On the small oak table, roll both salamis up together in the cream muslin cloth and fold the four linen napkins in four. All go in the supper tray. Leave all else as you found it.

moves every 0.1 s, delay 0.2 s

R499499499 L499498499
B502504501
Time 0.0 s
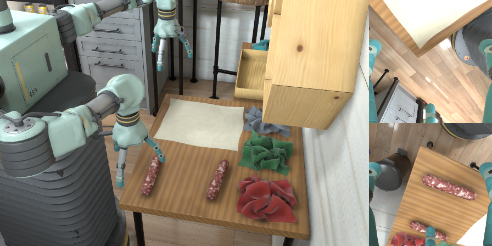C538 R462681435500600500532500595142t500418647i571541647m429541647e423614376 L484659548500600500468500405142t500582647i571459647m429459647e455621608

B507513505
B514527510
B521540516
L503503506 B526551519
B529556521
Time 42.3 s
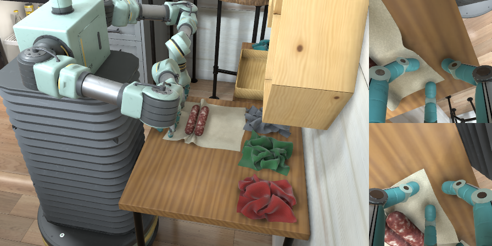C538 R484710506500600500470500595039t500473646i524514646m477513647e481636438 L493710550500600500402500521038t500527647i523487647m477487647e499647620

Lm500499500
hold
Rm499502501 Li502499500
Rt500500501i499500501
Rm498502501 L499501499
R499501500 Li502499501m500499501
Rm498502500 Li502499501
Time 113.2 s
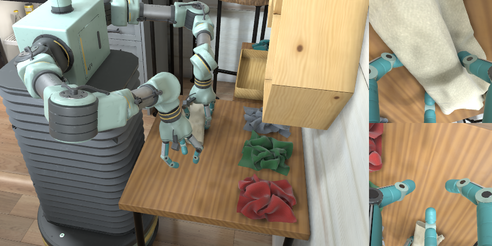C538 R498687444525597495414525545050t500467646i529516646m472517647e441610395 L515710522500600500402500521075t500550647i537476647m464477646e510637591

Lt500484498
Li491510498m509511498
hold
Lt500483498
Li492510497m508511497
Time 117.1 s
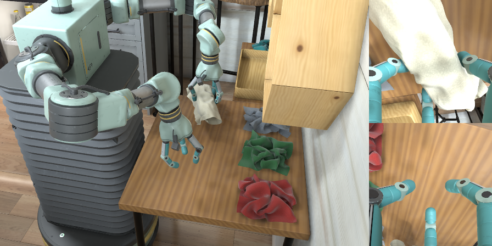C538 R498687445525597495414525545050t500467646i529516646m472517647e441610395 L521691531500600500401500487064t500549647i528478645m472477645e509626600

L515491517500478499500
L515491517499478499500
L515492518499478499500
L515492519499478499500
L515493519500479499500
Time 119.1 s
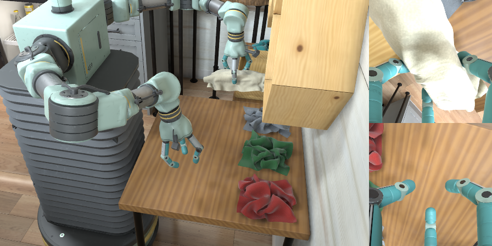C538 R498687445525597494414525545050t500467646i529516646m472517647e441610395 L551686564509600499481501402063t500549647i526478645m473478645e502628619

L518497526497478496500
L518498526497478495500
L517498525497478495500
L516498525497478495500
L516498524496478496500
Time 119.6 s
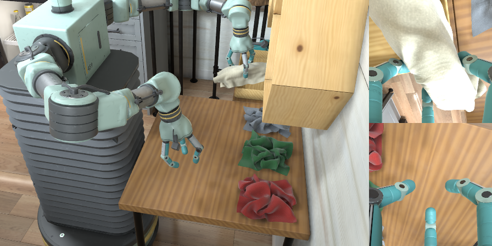C538 R498687445525597494414525545050t500467646i529516646m472517647e441610395 L559686574514599499512498401063t500549647i526478645m473478645e499631623

L515498523495478496500
L514498522495478496500
L513498520495478496500
L512498519495478496500
L511500518495479497500
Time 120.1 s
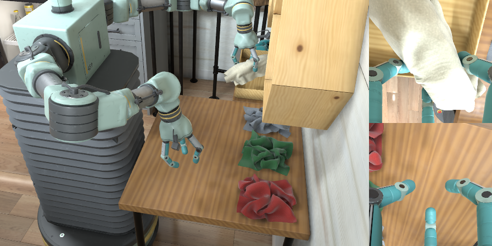C538 R498687445525597494414525545050t500467646i529516646m472517647e441610395 L566686584520598499542490410063t500549647i526478645m473478645e497633626

L511501518494479497500
L510503517494479497500
L510505517493479497500
L510507516493479497500
L510507516493479497500
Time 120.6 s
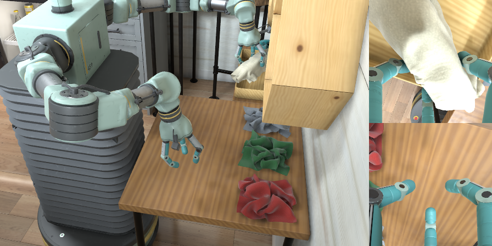C538 R498687445525597494414525545050t500467646i529516646m472517647e441610395 L571687591524597498567482428063t500549647i526478645m473478645e496635628

L510509522491477498500
L510510527488476498500
L510512532485474499500
L509513536481473499500
L507511523480476499500
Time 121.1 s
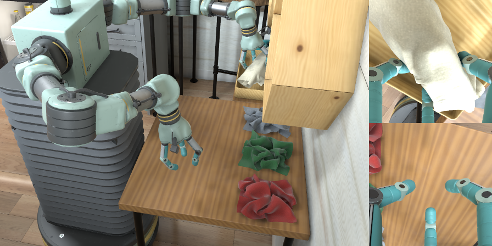C538 R498687443525597495414524546050t500467646i529516646m472517647e441610395 L575691592530595503580477445063t500549647i526478645m473478645e497638626

L505511511486479498500
L503506503490485499500
L501502500
hold
hold
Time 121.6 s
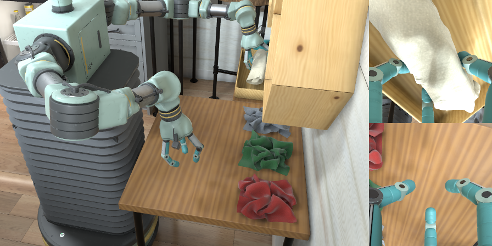C538 R498687445525597494414525545050t500467646i529516646m472517647e442610395 L579696602532595493592468479063t500549647i526478645m473478645e493644630

hold
hold
L499497499501500500500
hold
L499500499
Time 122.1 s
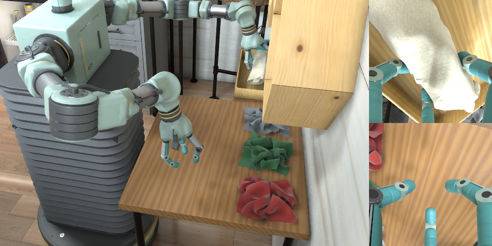C538 R498687445525597494414525545050t500467646i529516646m472517647e441610395 L579697602532595492593467481063t500549647i526478645m473478645e493644630

L498502500501500500500
L498504501
L498505501501500500500
L498505500501500501500
L498505500
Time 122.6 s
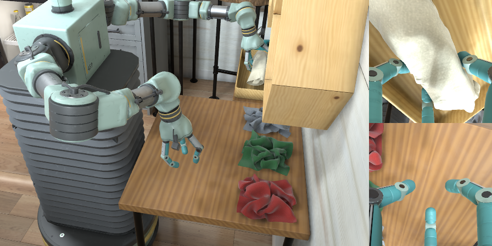C538 R498687445525597494414525545050t500467646i529516646m472517647e441610395 L579698602531595493593468480063t500549647i526478645m473478645e494644629

L498505500501500500500
L498505500
L498505500
L499504500
L500504500
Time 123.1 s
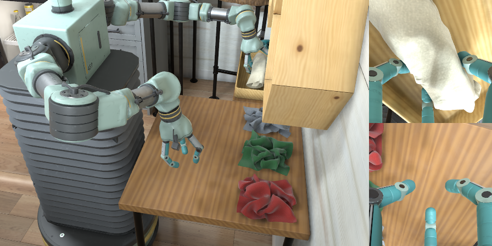C538 R498687445525597494414525545050t500467646i529516646m472517647e441610395 L579701603531595494593469480063t500549647i526478645m473478645e494646629

L502503500
L503502499500500499500
L504501499500500498500
L505501498
L505501498500500498500
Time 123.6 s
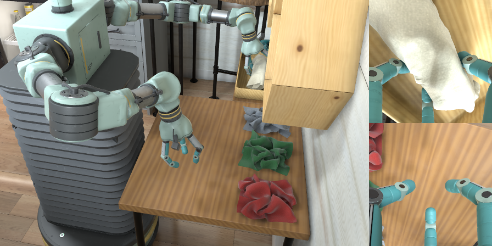C538 R498687445525597494414525545050t500467646i529516646m472517647e441610395 L580703603531595494593468480063t500549647i526478645m473478645e494647628

L506501498500500498500
L505501499500500497500
L505500499
L505500499500500497500
L506500498499500497500
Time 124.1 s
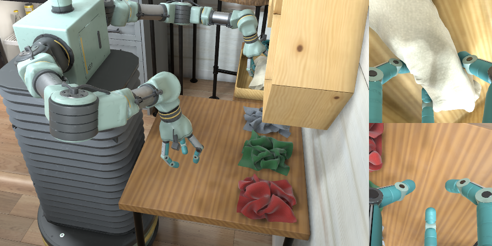C538 R498687445525597494414525545050t500467646i529516646m472517647e441610395 L582705602533594494592466480063t500549647i526478645m473478645e495648626

L506500499499500497500
L505501499499500497500
L505500499500500497500
L505500499500500497500
L505500499500500497500
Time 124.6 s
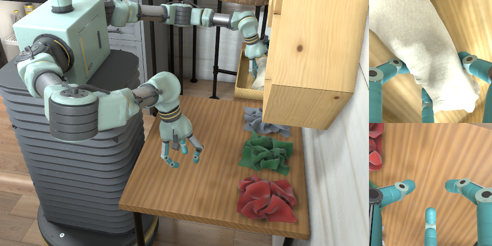C538 R498687445525597494414525545050t500467646i529516646m472517647e441610395 L585706602537593493591463480063t500549647i526478645m473478645e495649625

L504501499500500497500
L502502499
L501502499
L500502499
L499503499
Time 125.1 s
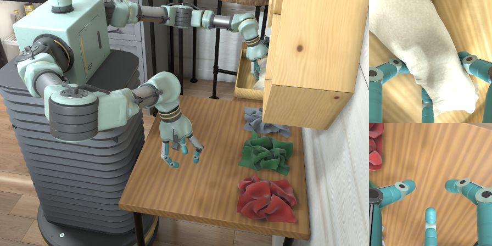C538 R498687445525597494414525545050t500467646i529516646m472517647e441610395 L588707602540591493589460480063t500549647i526478645m473478645e496651624

L499505500
L499498500
hold
hold
hold
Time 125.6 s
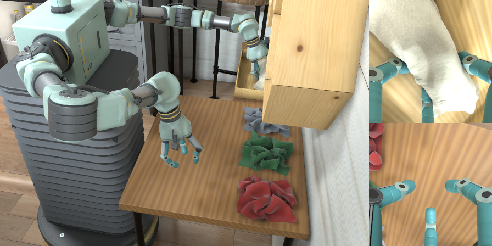C538 R498687445525597494414525545050t500467646i529516646m472517647e442610395 L588708601540591493589459480062t500549647i526479645m474478644e496651623

hold
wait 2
L499498500499500500500i494507498m507508498
L499497500t500486499i499504500m502505500
L499497500498500500500t500493499i507499501m493500501
L498496500t500498500i513497502m488497502
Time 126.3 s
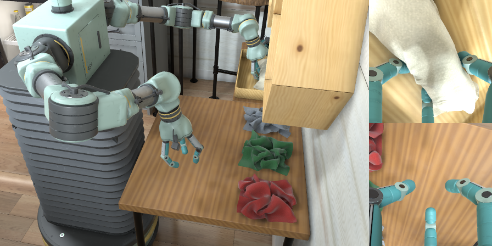C538 R498687445525597494414525545050t500467646i529516646m472517647e441610395 L588708601540591493589460480062t500549647i526478645m474478644e496651623

Lt500501500i517495501m484496502
Lt500499500i515497501m486498501
L498497500500500499500t500505500i518496500m483497500
Lt500503500i513499500m487499500
L498497500500500498500t500507500i515496499m485497499
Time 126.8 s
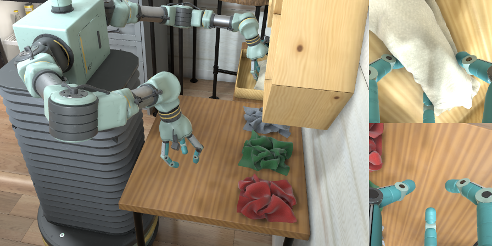C538 R498687445525597494414525545050t500467646i529516646m472517647e441610395 L588707601540591491589459481078t500548647i539474646m461474647e496650624

L498497500i511497499
L498496500499500498500t500506500i509496499m491497499
L499496500499500498500i505497499m495497499
L499495500499500498500i496500501m503499501
L499496500500500497500i492501501m507501501
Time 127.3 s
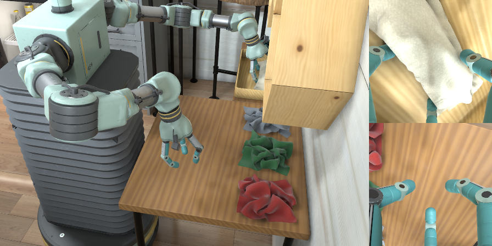C538 R498687445525597494414525545050t500467646i529516646m472517647e442610395 L587706601541591491589458481104t500555647i556471646m445471646e495651625

L499496500499500496500m508502501
L499496500499500495500
L499496499498500493500
L500495499499500492500m502501500
L500496499498500491500m502501500
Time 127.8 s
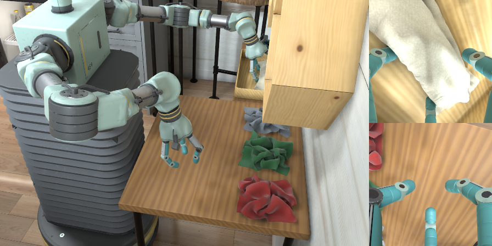C538 R498687445525597494414525545050t500467646i529516646m472517647e442610395 L588705602545589490587454481102t500558647i552470647m448470647e493652627

L501496499498500491500i499501500
L501496500498500491500i498501500
L502496499498500491500
L502496499499500493500i498501500
L502498499499500494500i499501500
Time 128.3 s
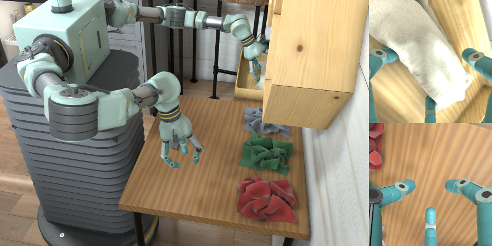C538 R498687445525597494414525545050t500467646i529516646m472517647e442610395 L589704601555583488581444483100t500558647i551470647m450471646e489654631

L503497499499500495500
L503499499499500496500
L504498499499500496500m499500500
L504498499499500496500i501500500
L504498498
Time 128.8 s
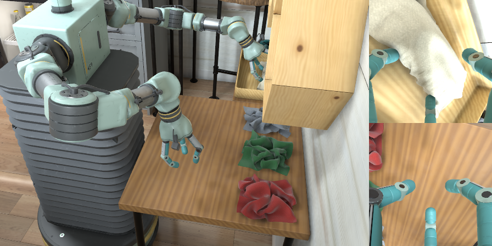C538 R498687445525597494414525545050t500467646i529516646m472517647e442610395 L590703601562577486576437484099t500558647i550471646m450471647e487657633

L505498498500500497500
L505498498500500497500
L506498498500500496500
L506498498499500497500
L507498498499500497500
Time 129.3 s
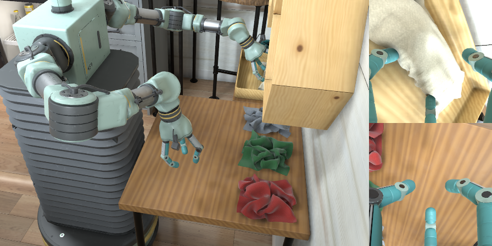C538 R498687445525597494414525545050t500467646i529516646m472517647e442610395 L593703600565574486573433484100t500558647i550471646m450471647e487658632

L507498498
L508498498500500497500
L508498498
L509498498500500497500
L509497497
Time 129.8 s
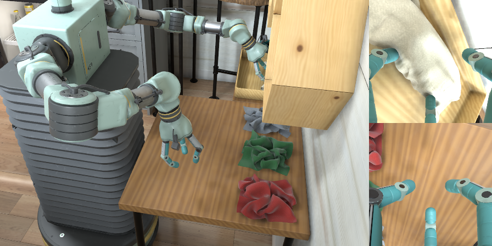C538 R498687445525597494414525545050t500467646i529516646m472517647e442610395 L596703600568572485570430485100t500558647i550471646m450471647e488659630

L509498498499500498500
L510497497i499500500
L510498497
L510498497500500499500
L510498497i500501501
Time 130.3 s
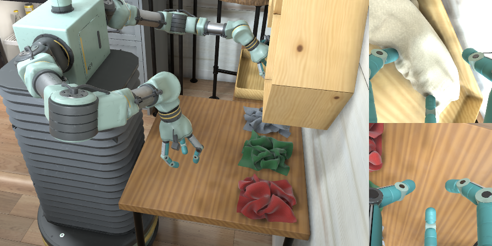C538 R498687445525597494414525545050t500467646i529516646m472517647e442610395 L600703599570570484568428485100t500558647i550471646m450471646e490659626

hold
L503498499
Lm501500500
hold
Li500501500
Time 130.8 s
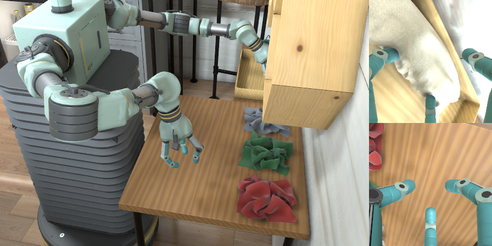C538 R498687445525597494414525545050t500467646i529516646m472517647e442610395 L604703598570569484568428485100t500558647i550471647m449471646e493659622

Li500501499
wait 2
L499498499
hold
Lm500501501
L499498499
hold
Lm500501500
hold
R501499501 L497497500t500498500i496502501m501501500
R505499502 L495495500500500501500t500499500i499500501
R509499504m499500500 L492493501t500498500i497502501m502501500
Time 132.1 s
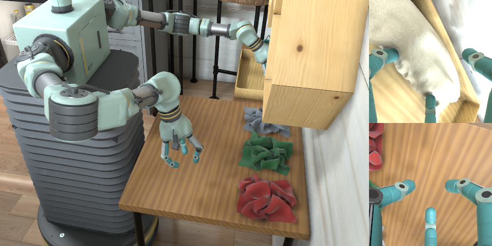C538 R498687445525597494414525545050t500467646i529516646m472517647e442610395 L604703598570569484568428485100t500558647i550471646m450471647e493659622

R512499506 L489492501501500502500t500494500i493504500m507504500
R514499507 L487491502501500502500t500499500i499501500m501500500
R515499507 L486490501501500503500t500495500i494503500m506503500
R516500507i501501500 L485489501501500504500t500502500i499501500m501501500
R517500508 L484488501501500505500t500501500i502499500m499500500
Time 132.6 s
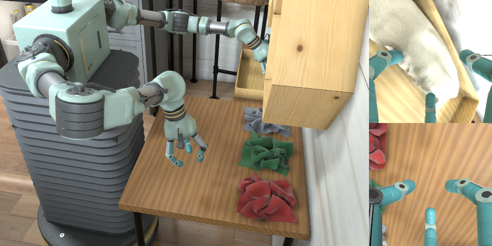C538 R502687446525597494414525545051t500467646i529516646m471517647e445610397 L601701598569571485569429485089t500553647i545474647m454474647e492658625

R518500508 L482487501501500505500t500500499i502499500m499500500
R519500509 L480486501501500506500t500499500
R520501509500500500500t500499500m499501500 L478485499501500506500i498501499m501501499
R520502509500500501500 L476484497501500508500t500495500i492504499m507504499
R521502509 L474482493501499509500t500499500i500500499m500500499
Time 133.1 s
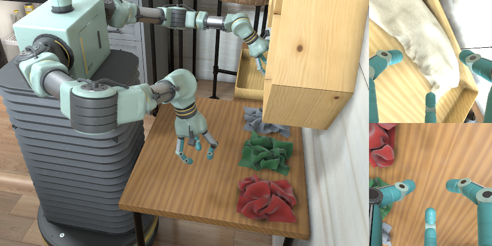C538 R510687449525597494414524545051t500467646i529517646m471517647e451610401 L595697599565575486573434484090t500553646i546474647m454474647e490654630

R521502509 L472480490501499511500t500494500i495503500m505503500
R521502510i501500500 L469479485501499511500t500497500i499501500m502501500
R520503510501500500500 L467479482502499512500i496502500m504502500
R520503510501500501500 L465480479502498513500t500494499i491505499m509505499
R520503510 L465481476502498513500t500499500i498501500m502501500
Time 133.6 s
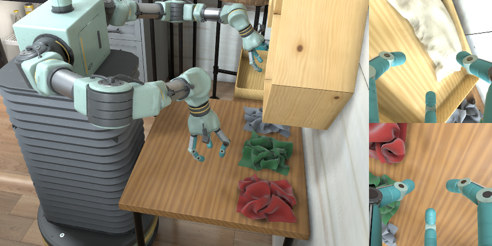C538 R519688453523597494414523545053t500466646i530517646m470517647e458611407 L584690596555583488581444484079t500548647i541477646m459477646e489648634

R520503509 L465484475501498513500t500495500i495503500m506503500
R520503509 L465487474501498512500t500498501i501499501m499499501
R519503509500500501500 L466490474501498511500t500498500i497502500m503502500
R519504509 L466492474501498510500t500494499i492505498m508504498
R518505510 L467494473501498509500t500499500i499501500m501501500
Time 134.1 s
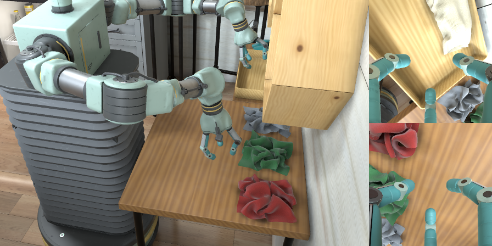C538 R527690457522597495414522545053t500466646i530517646m470517647e465613413 L570684588540591491590459485067t500543646i535480646m465480646e491641634

R518507509500500501500 L468495473501497509500t500495499i495503499m505503499
R517507509 L468495471501497508500t500499500i503498501m497499501
R517507508501500501500 L469495471501497508500
R516508508501500501500 L469495470500498508500i499500500m501500500
R515508507501500501500 L470496470500497507500t500496500i493504499m507503499
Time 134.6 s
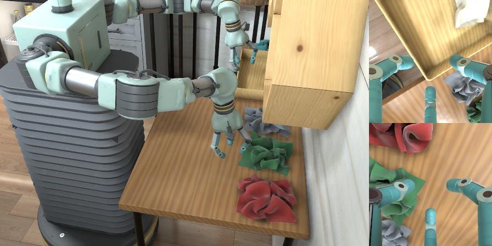C538 R535693461520598495413520545053t500466646i530517646m470517647e471616420 L556682577528596494595471488057t500539646i531482646m469482646e493638632

R514508507500500501500 L471497469500497507500t500500501i499501500m502500500
R513508507500500501500 L472497469501497506500t500495500i495503499m505503499
R512508507500500502500 L474497470501498506500t500499501i503499501m497499501
R511508506 L475497471501498505500t500499500i502499501
R510508506 L476498473500498505500m497499501
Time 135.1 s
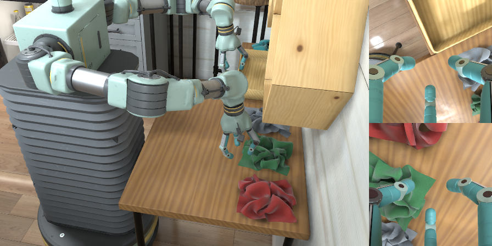C538 R542697464518598496413518545053t500466646i530517646m470517647e475619427 L544681565519598496598481492053t500537646i529483646m471483646e497637626

R509508505501500501500 L477498474500497504500
R508506505 L479498475500498504500t500499500
R507505504501500501500 L481498477500498503500
R505504503 L486498482
L491498489500499501500
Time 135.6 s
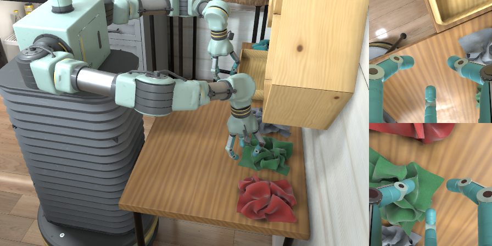C538 R547700467516599497412516546053t500466646i530517646m470517647e479623433 L535681554513599497599487495055t500536647i531482647m469483647e501637619

hold
hold
hold
L499499500
hold
hold
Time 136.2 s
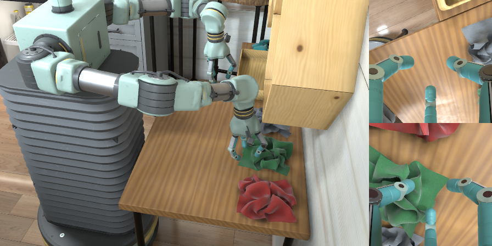C538 R548702467515599497412515546053t500466646i530517646m470517647e480624435 L531681550511599497599489496054t500535647i531482647m469483647e503637616

R498499498
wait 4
R501500501
R502501502
R504502504499500500500
R503502504
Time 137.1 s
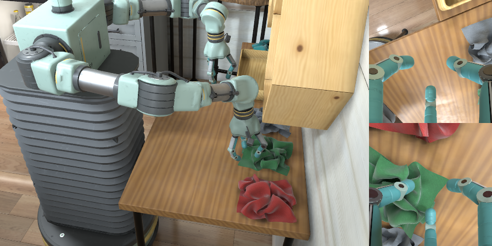C538 R548702467516599497412515546053t500466646i530517646m470517647e480624435 L531681550511599497599489496054t500535647i531482647m469483647e502637616

R502504503
R500505500
R499507500
R499507499
R499508500
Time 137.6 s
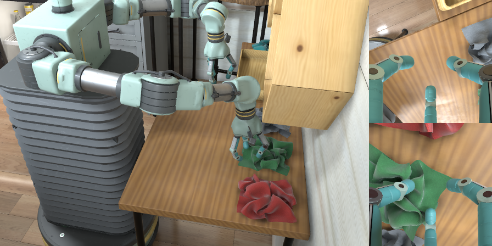C538 R550704468515599496412515545053t500466646i530517646m470517647e481626438 L531681550511599497599489496054t500535647i531482647m469483647e502637616

R499507500
R498507500
R498507500
R498508500
R498507499
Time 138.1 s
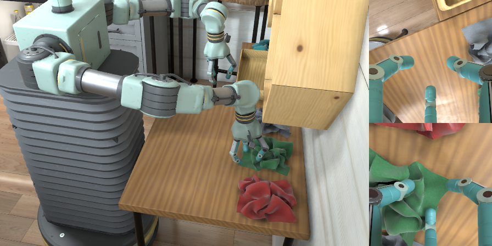C538 R550707468515599496412515545053t500466646i530517646m470517647e481628438 L531681550511599497599489496054t500535647i531482647m469483647e502637616

R499505500
Rm501500500
R498501500t500507498i491495498m509495497
Rt500514496i482490494m518489493
R497501499t500521492i474486488m526485487
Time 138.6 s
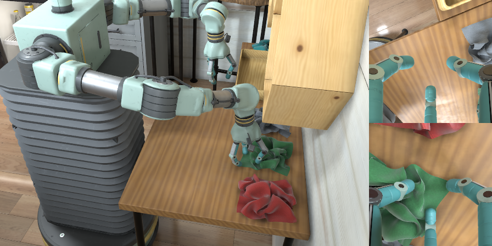C538 R550710468515599496412516546053t500466646i530517646m470517647e481630439 L531681550511599497599489496054t500535647i531482647m469483647e502637616

R497500499501500501500t500519493i477487489m523487489
R496499500t500513496i486492494m514492494
R496498500t500504500i497498501m503498501
R496498500500500501500t500499503i501502504m498501504
R496499500500500501500t500498503i503503504m497502504
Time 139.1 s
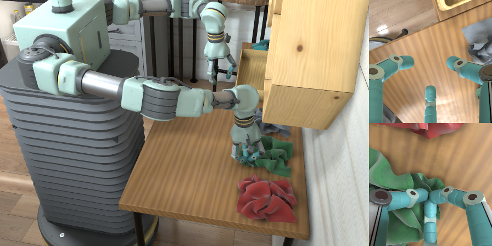C538 R550710468515599497412514546000t500488639i506502637m495503636e481630438 L531681550511599497599489496054t500535647i531482647m469483647e502637616

R496499500500500502500t500496503i505504504m495503504
R496499500t500495503i508505505m492505505
R496499500t500494503i510506505m490506505
R496500500500500501500t500496502i506504504m494504504
Rt500498502
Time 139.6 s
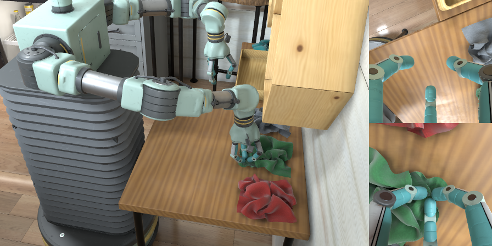C538 R548710468513599497412513546010t500485643i511506643m490505642e481630438 L531681550511599497599489496054t500535647i531482647m469483647e502637616

R496500500501500502500t500500502i500500502m501500502
Rt500506498i494497497m507496496
R496501500t500515494i484491491m517490490
R496501500500500501500t500521489i476487484m525486483
R496500500500500501500i481489487m519489487
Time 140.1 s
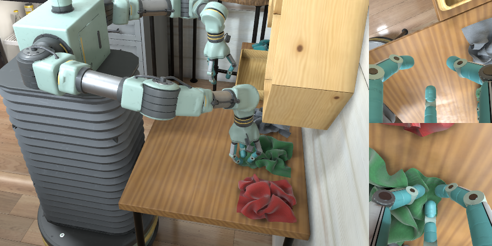C538 R548710469511599497412511546018t500483646i514508645m485508646e481630438 L531681550511599497599489496054t500535647i531482647m469483647e502637616

R496499500500500501500m515492491
Rt500512494
R496499500500500501500i485492490
Rm515492489
R496499500501500502500t500513492i484491489m516492489
